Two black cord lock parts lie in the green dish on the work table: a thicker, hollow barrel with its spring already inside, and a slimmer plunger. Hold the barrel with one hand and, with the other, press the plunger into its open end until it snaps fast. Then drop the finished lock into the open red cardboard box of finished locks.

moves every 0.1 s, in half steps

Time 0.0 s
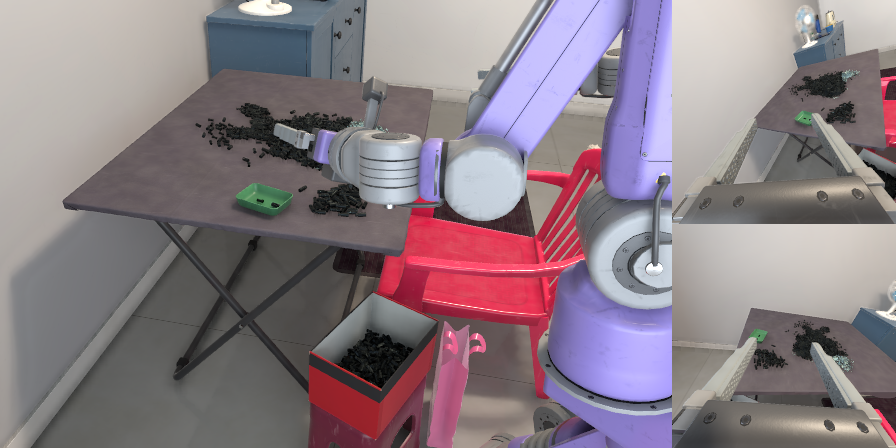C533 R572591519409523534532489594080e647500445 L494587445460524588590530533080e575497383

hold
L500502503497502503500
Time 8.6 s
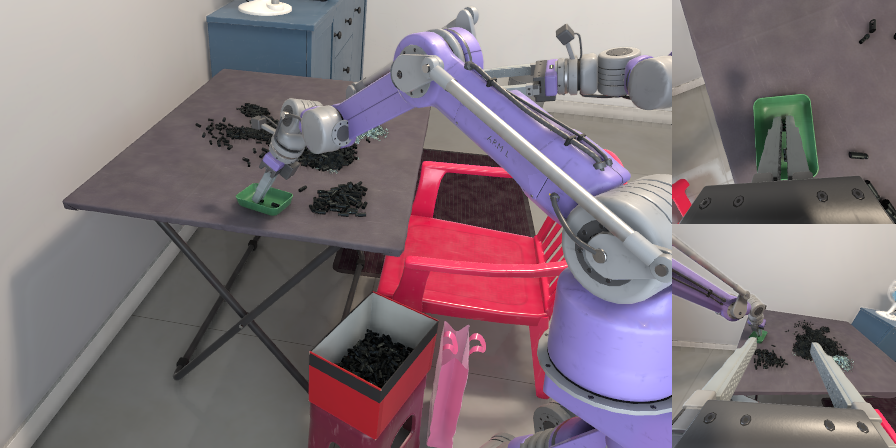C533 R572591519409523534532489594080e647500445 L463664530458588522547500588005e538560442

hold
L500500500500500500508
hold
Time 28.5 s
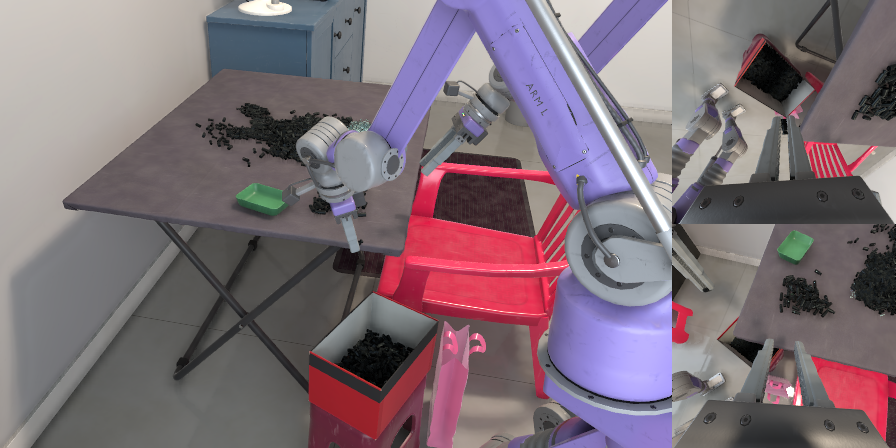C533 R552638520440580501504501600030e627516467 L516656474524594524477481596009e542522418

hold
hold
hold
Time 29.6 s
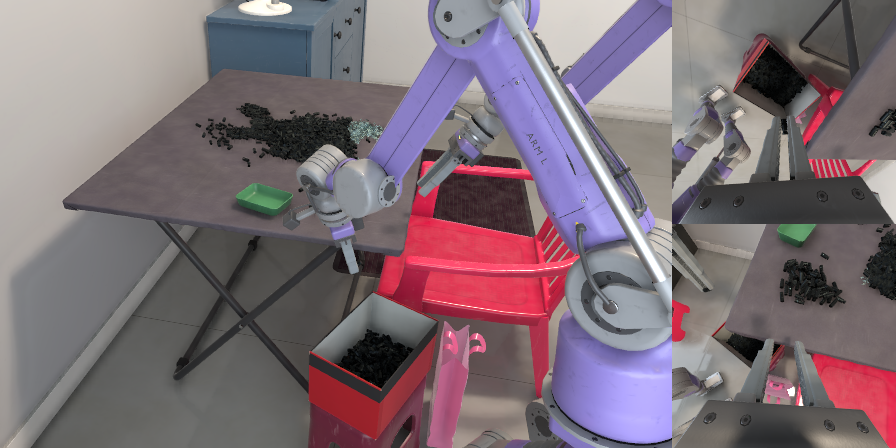C533 R552650520441581501504502600030e628529464 L516668474524594524477482596009e545535416

L499502502502500501500
R500498500
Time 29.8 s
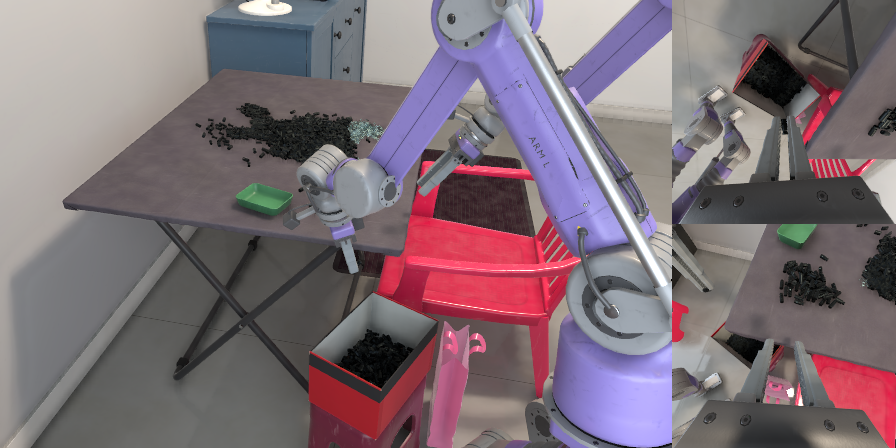C533 R552650520440580501504501600030e629529464 L516668474524594524477481595009e545536416

hold
hold
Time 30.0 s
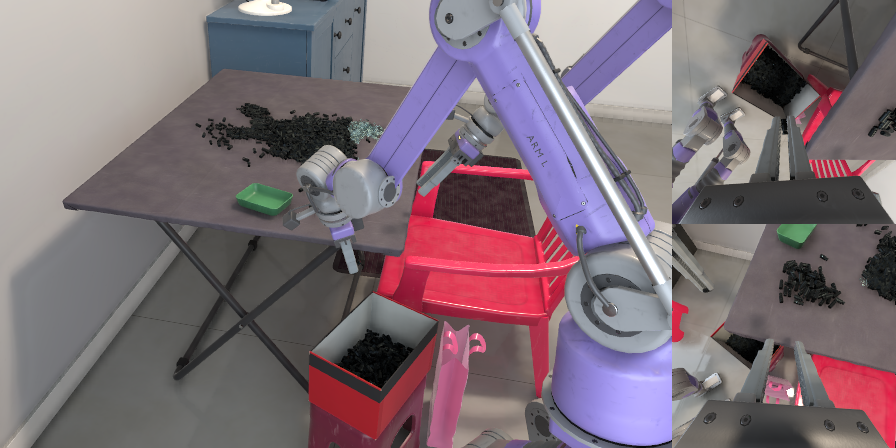C533 R552650520440580501504501600030e629529464 L516668474524594524477481595009e545536416

L503510500
L503522503
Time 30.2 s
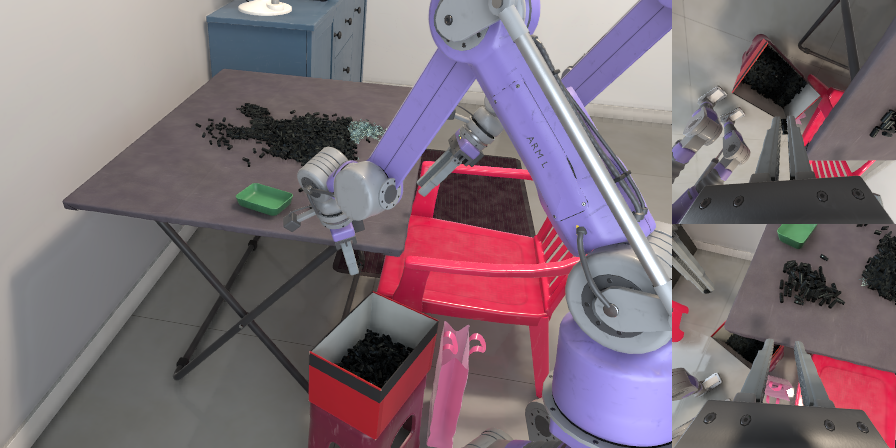C533 R552650520440580501504501600030e629529464 L516670474524594524477481595009e545536416

L503544505502502501500
L506564505
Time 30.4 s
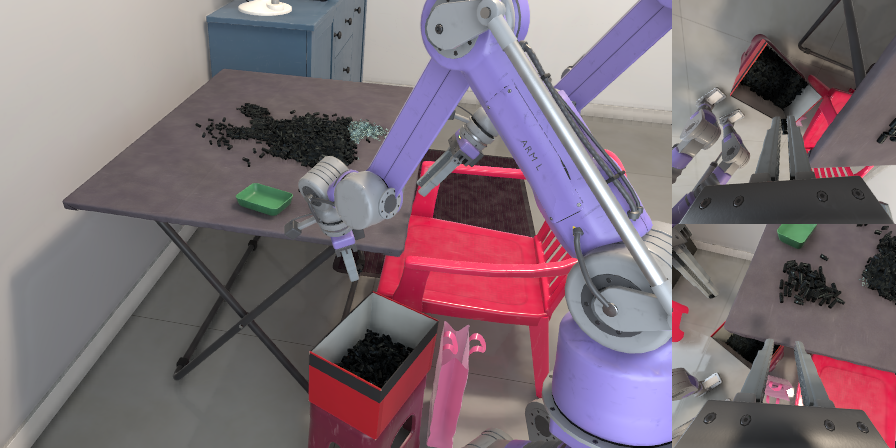C533 R552650520440580501504501600030e629529464 L517675475523594525478480595009e543539418

L509582508502500501500
L511594509502500504500
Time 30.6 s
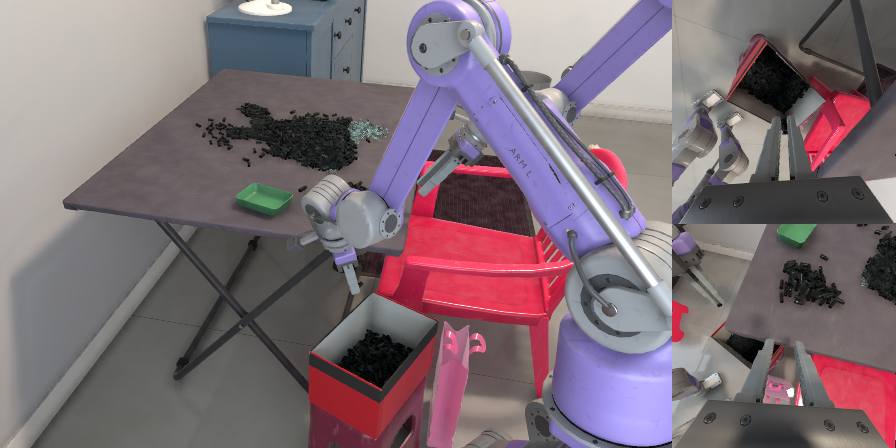C533 R552650520440580501504501600030e629529464 L518685475523594526477479595009e540545422

L512600510
L512600510503502503500
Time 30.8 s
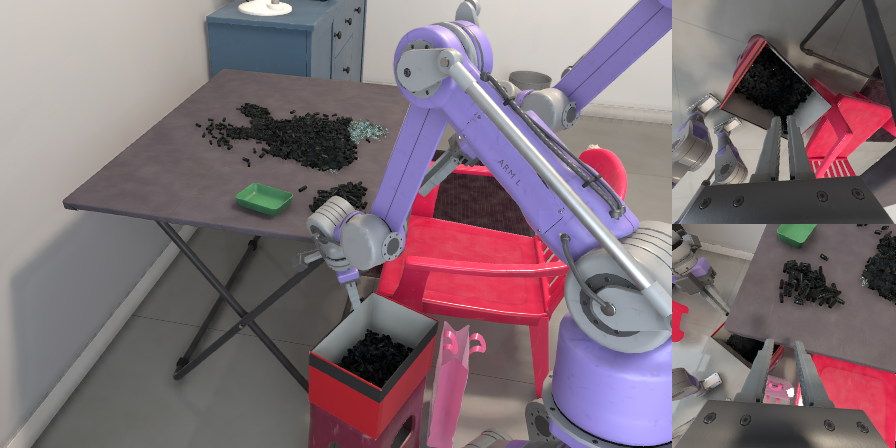C533 R552650520440580501504501600030e629529464 L519696477522594526478479595009e537554427

L510600510
L510600510503500503500
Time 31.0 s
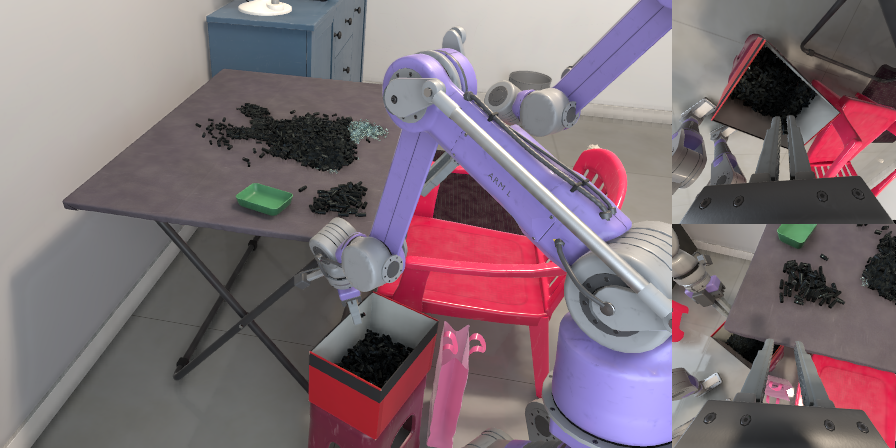C533 R552650520440580501504501600030e629529464 L520707478521594527479477595009e535564431

L511598509502500504500
L511594509
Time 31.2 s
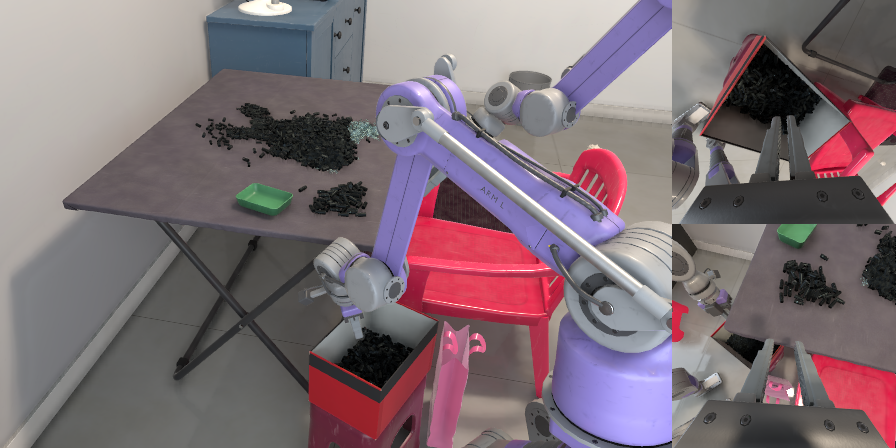C533 R552650520440580501504501600030e629529464 L521717479520594528479476595009e533574434

L509588508502502501500
L508580506
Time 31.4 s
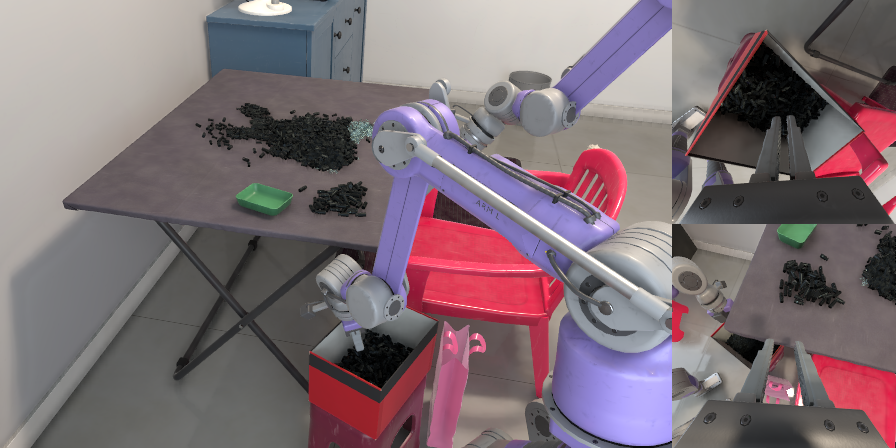C533 R552650520440580501504501600030e629529464 L522727479520594529480475595009e533583435

L508566506
L506552505
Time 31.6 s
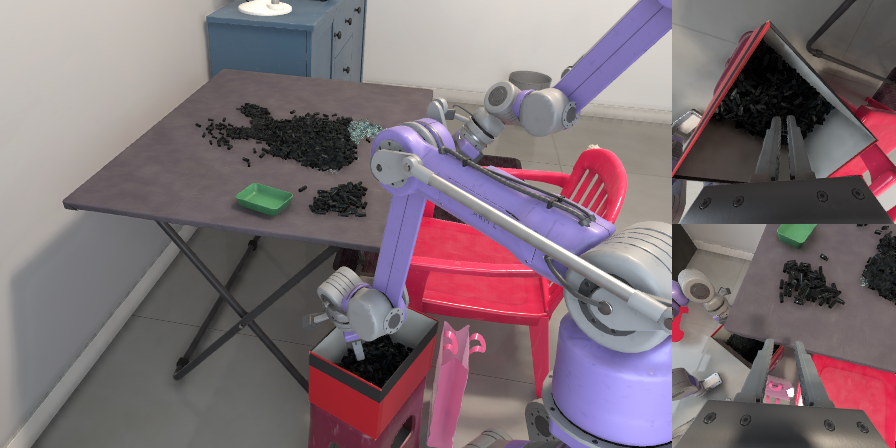C533 R552650520440580501504501600030e629529464 L523733480520594529480475595009e533591436

L503534503
L502520501
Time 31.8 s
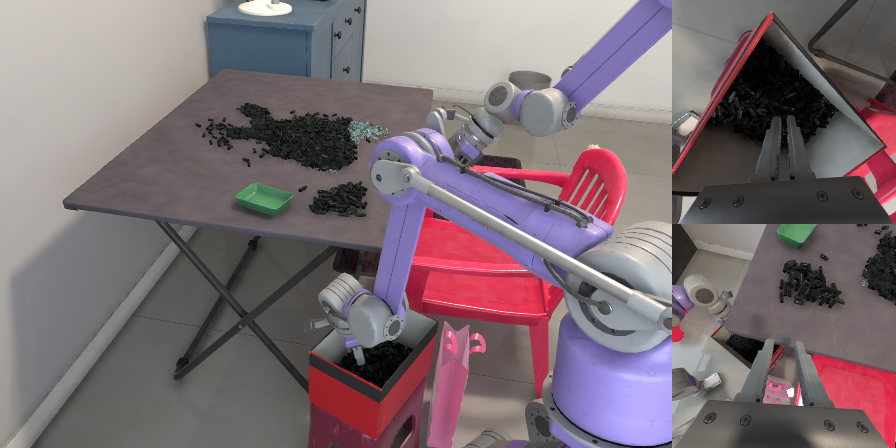C533 R552650520440580501504501600030e629529464 L523736480520594529480475595009e533595437

L500510500
hold
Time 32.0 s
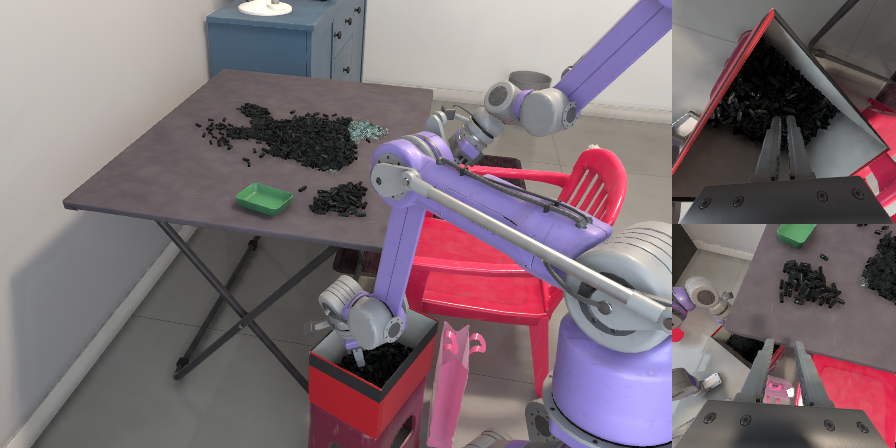C533 R552650520440580501504501600030e629529464 L523737480520594529480475595009e533596437

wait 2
L500498500500502500521
hold
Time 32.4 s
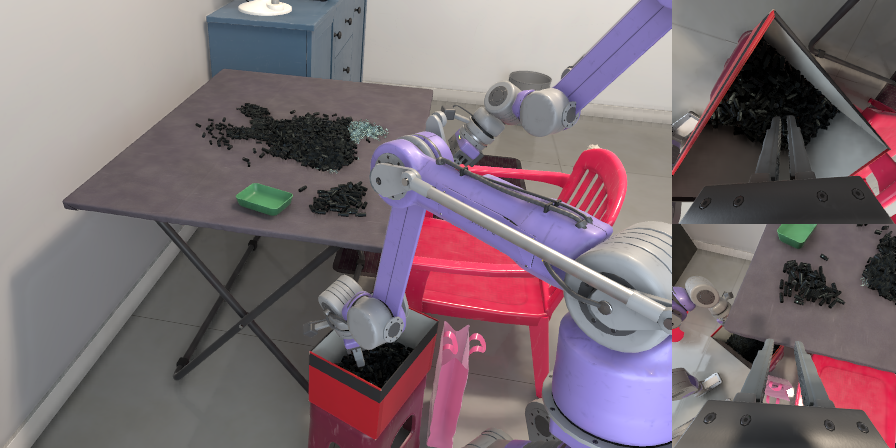C533 R552650520440580501504501600030e629529464 L523737480520594529480475595009e533596437

hold
hold
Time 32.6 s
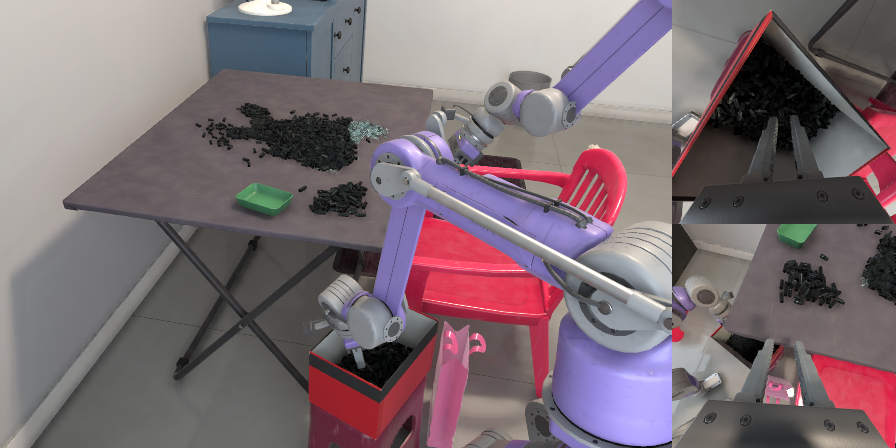C533 R552650520440580501504501600030e629529464 L523737480520594528481475595025e533596437

hold
hold
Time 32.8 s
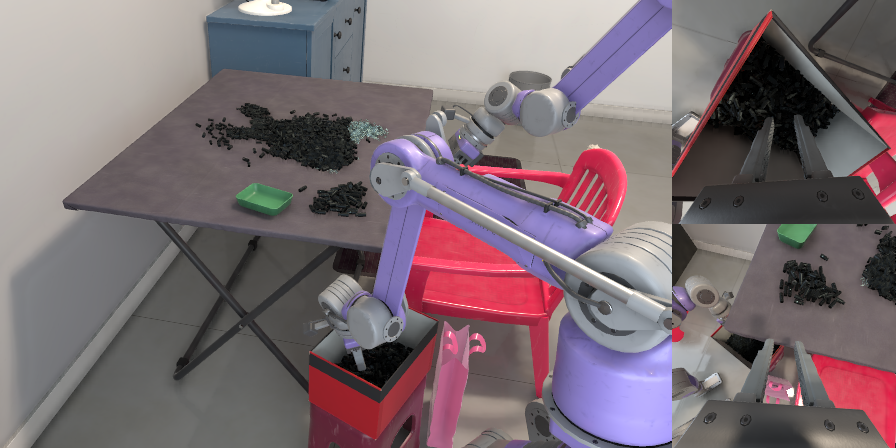C533 R552650520440580501504501600030e629529464 L523737480520594528481475595030e533596437

hold
hold
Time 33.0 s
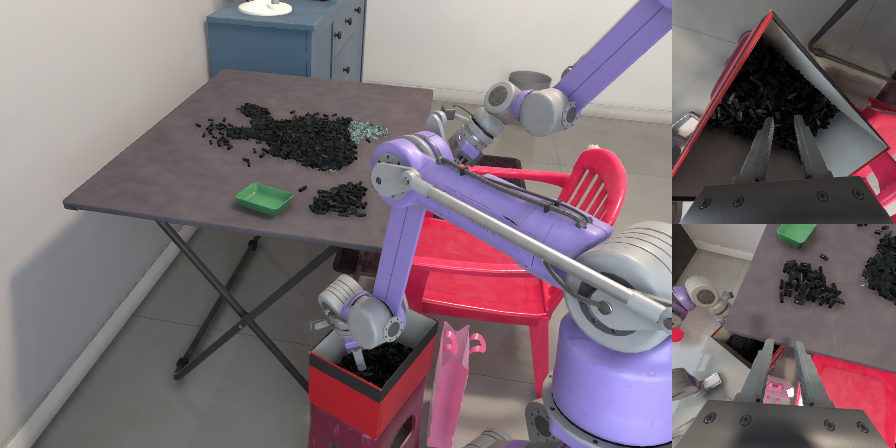C533 R552650520440580501504501600030e629529464 L523737480520594528481475595030e533596437

L500492500
L498482499
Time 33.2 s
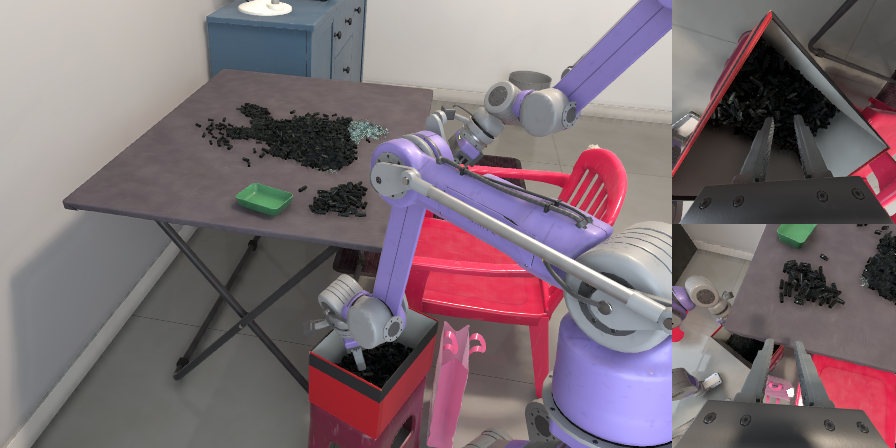C533 R552650520440580501504501600030e629529464 L523736480520594528481475595030e533595437

L495464496500498500500
L494446495
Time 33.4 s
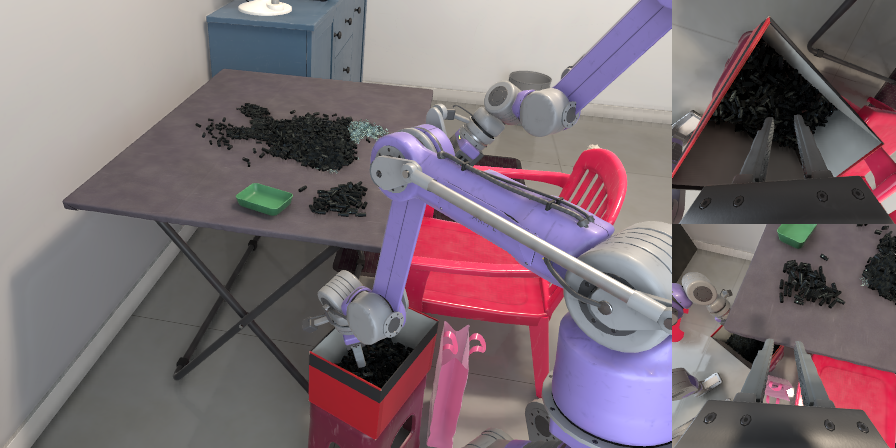C533 R552650520440580501504501600030e629529464 L523733480520594529480475595030e533592436

L495430493498498499500
L495420493
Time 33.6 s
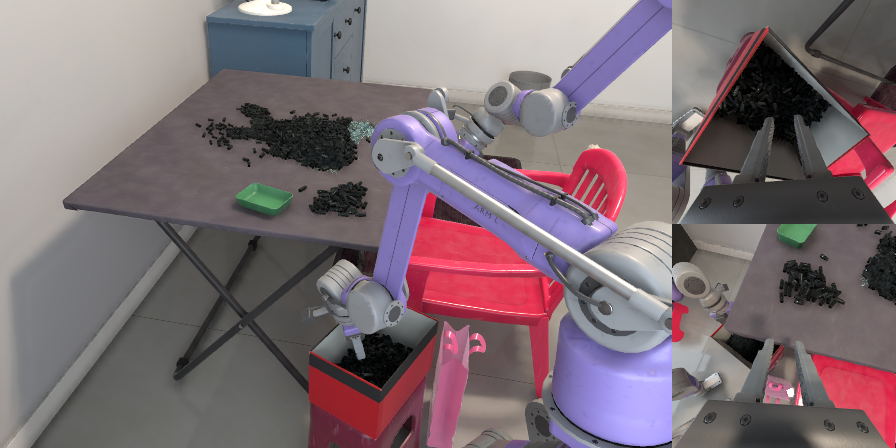C533 R552650520440580501504501600030e629529464 L522725479520594528480476595030e533584436

L492424494498500499500
L494438495
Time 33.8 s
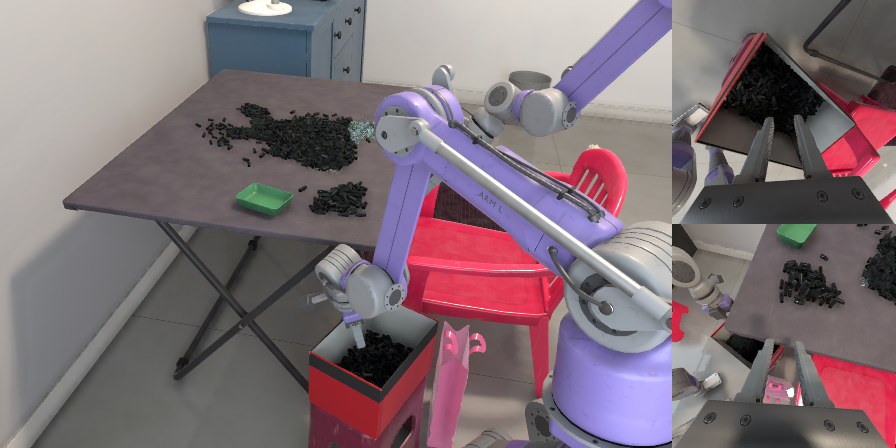C533 R552650520440580501504501600030e629529464 L522717479520594528479476595030e533576434

L495458496
L497474497
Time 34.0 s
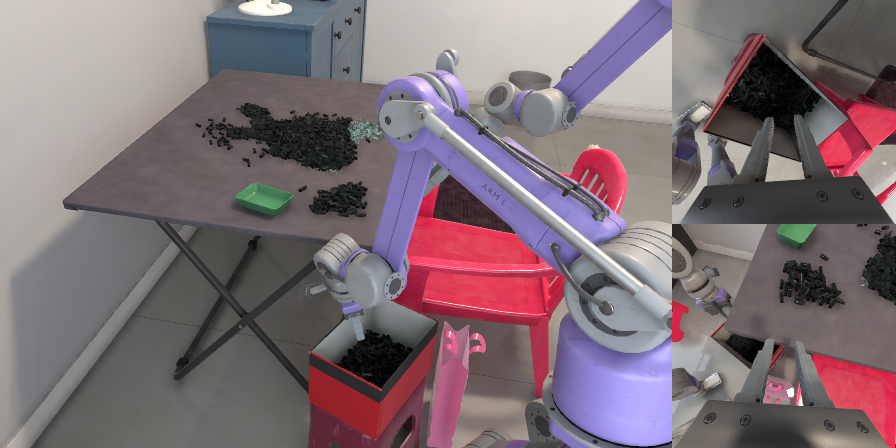C533 R552650520440580501504501600030e629529464 L521712478521594528479477595030e534571433

L498488499
hold
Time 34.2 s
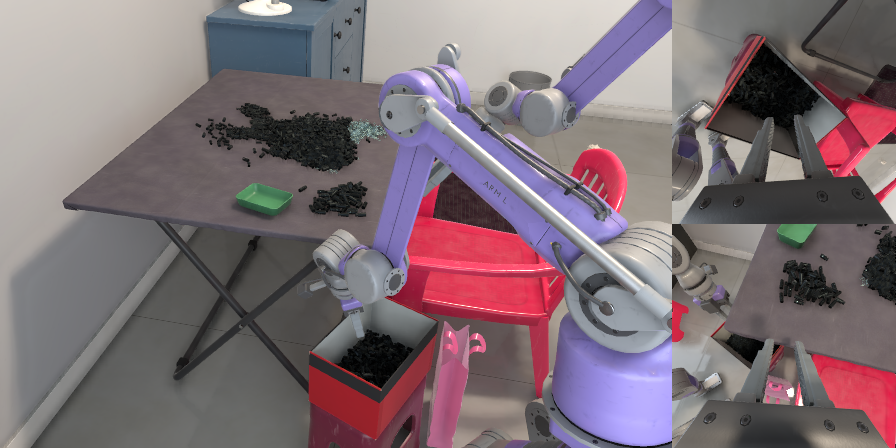C533 R552650520440580501504501600030e629529464 L521710478521594528479477595030e534570433

hold
hold
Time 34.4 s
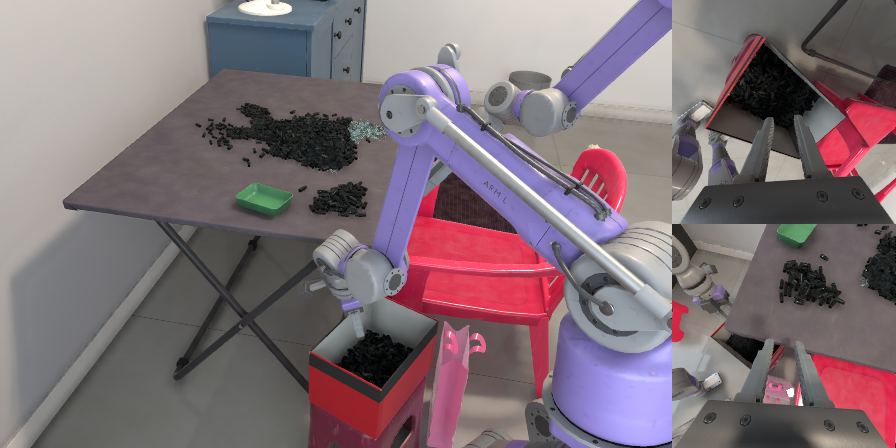C533 R552650520440580501504501600030e629529464 L521710478521594528479477595030e534570433

hold
hold
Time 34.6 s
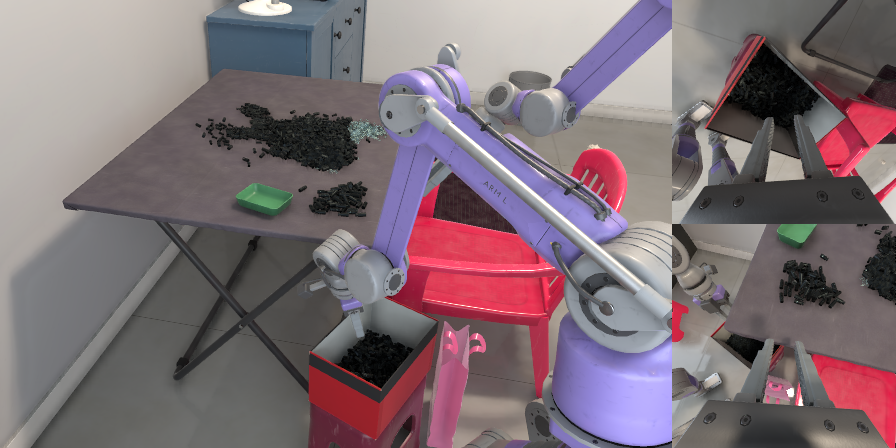C533 R552650520440580501504501600030e629529464 L521710478521594528479477595030e534570433

hold
hold
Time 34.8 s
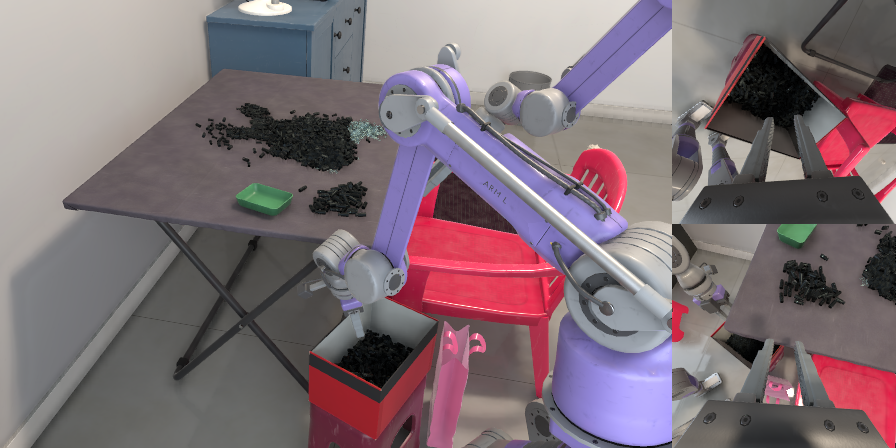C533 R552650520440580501504501600030e629529464 L521710478521594528479477595030e534570433

hold
hold
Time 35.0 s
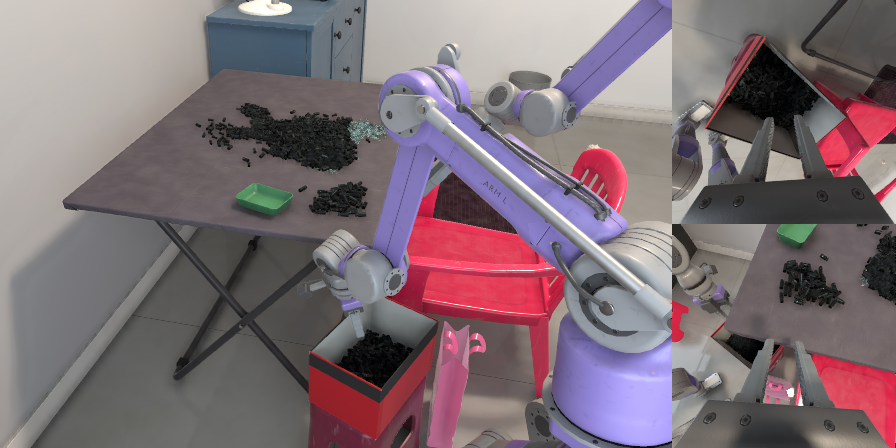C533 R552650520440580501504501600030e629529464 L521710478521594528479477595030e534570433

hold
hold
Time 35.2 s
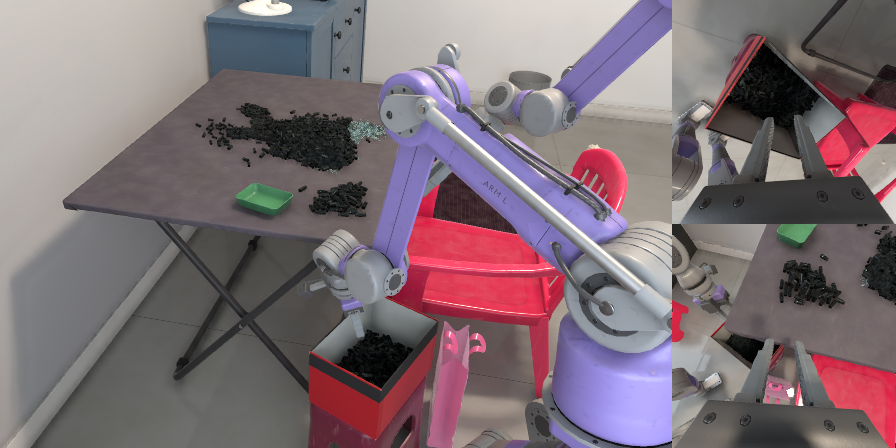C533 R552650520440580501504501600030e629529464 L521710478521594528479477595030e534570433

hold
hold
